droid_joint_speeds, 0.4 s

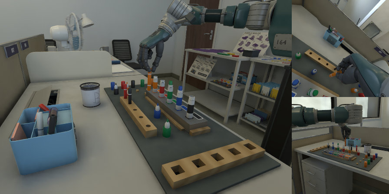R joints 93 56 -94 112 -123 68 -116, 573 -168 173, 1 1 -100, 100 -1 1, 3, tips 16 40 124, 22 58 123, 3 59 122, -10 40 66, -21 39 59. Torso joints 622. Base. Camera 840 393 304, -38 -85 -36, -92 40 3

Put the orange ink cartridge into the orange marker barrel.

[0.11, 0.58, 0.10, 0.34, 0.22, 0.03, -0.31, 1.00, 0.000, 0.000, 0.000, 0.000, 0.000, 0.000, 0.000, 0.000, 0.000, 0.000, 0.000, 0.000, 0.000, 0.000, 0.000, 0.000, 0.000, 0.000, 0.000]
